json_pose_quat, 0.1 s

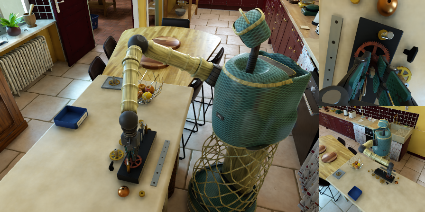R 733 -29 113, 0 1 -100, 73 -68 0, 17. Base. Camera 990 737 1037, -38 -70 -61, -88 48 0
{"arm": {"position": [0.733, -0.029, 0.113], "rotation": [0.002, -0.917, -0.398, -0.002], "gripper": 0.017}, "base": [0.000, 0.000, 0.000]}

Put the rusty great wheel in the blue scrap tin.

{"arm": {"position": [0.733, -0.029, 0.145], "rotation": [0.002, -0.917, -0.398, -0.003], "gripper": 0.000}}
